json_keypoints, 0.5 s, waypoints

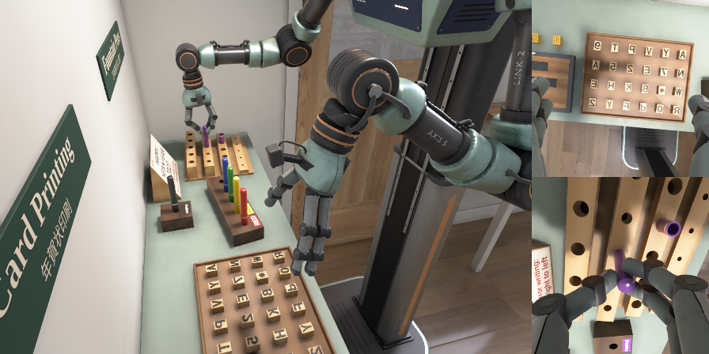R 436 -418 115, -10 1 -100, -98 -16 10, 2, tips 0 -10 143, 12 10 145, -12 9 146. L 401 266 269, 37 0 -93, 0 -100 0, 126, tips 0 75 145, 12 -74 147, -12 -74 147. Base. Camera 546 626 625, -25 -79 -56, -96 30 0
{"right": {"points": [447.8, -419.4, 234.4, 446.8, -416.8, 113.9, 425.1, -420.2, 116.0], "thumb": [0.0, -9.7, 143.3], "index": [11.5, 9.5, 145.0], "middle": [-11.5, 9.4, 145.7]}, "left": {"points": [356.6, 266.6, 379.9, 401.1, 193.1, 268.8, 401.5, 339.2, 268.3], "thumb": [0.0, 75.1, 145.4], "index": [11.5, -74.1, 146.5], "middle": [-11.5, -74.1, 146.5]}, "base": [0.0, 0.0, 0.000]}

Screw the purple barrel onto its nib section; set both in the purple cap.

{"right": {"points": [445.9, -414.9, 264.8, 444.3, -414.0, 144.4, 425.7, -421.1, 146.3], "thumb": [0.0, 6.0, 135.6], "index": [11.5, -2.8, 140.1], "middle": [-11.5, -5.3, 139.6]}, "left": {"points": [358.5, 264.3, 379.8, 402.9, 191.0, 268.6, 403.3, 337.1, 268.3]}, "base": [0.0, -0.1, 0.000]}
